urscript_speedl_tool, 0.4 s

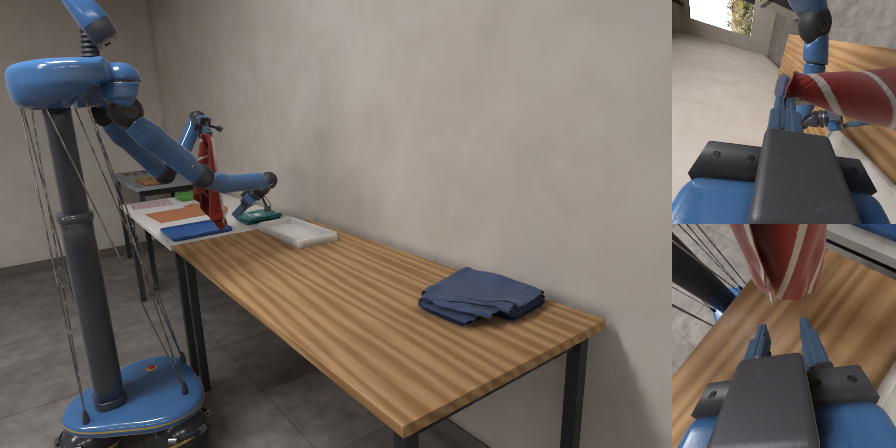R -475 456 2110, -73 67 16, 21 0 98, 40. L -581 95 2170, 43 30 -85, -26 94 21, 2. Base. Camera 628, -1 24 97, 100 5 0

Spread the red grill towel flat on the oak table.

speedl(in_tool([0.025, -0.034, 0.054, 0.00, 0.00, 0.00]), a=5) # right
rq_move(146) # right
speedl(in_tool([0.001, -0.001, 0.000, 0.00, 0.00, 0.00]), a=5) # left
rq_move(255) # left
set_base([0.000, 0.000, 0.000])
